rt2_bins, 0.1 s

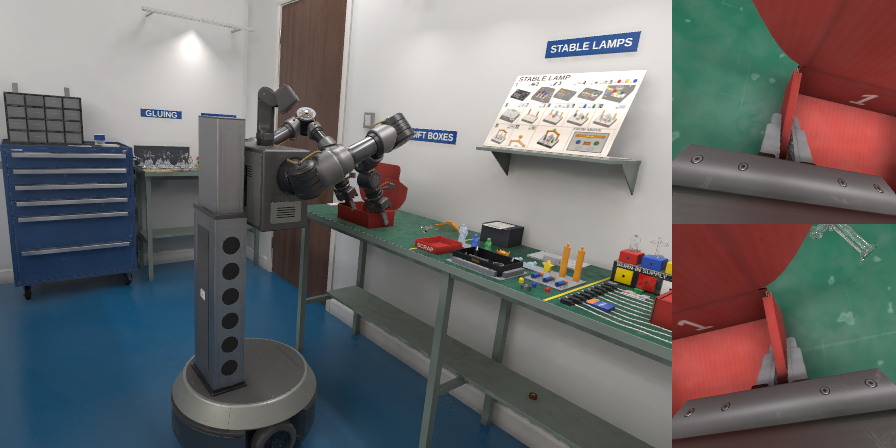R 569 -97 24, 51 0 -86, 0 -100 0, 9. L 562 112 36, 53 1 -85, 2 -100 0, 10. Base. Camera -666 -1409 418, 58 78 -23, 81 -58 7

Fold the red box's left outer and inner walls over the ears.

0 128 128 128 128 128 128 235 127 128 127 128 128 128 234 128 128 128
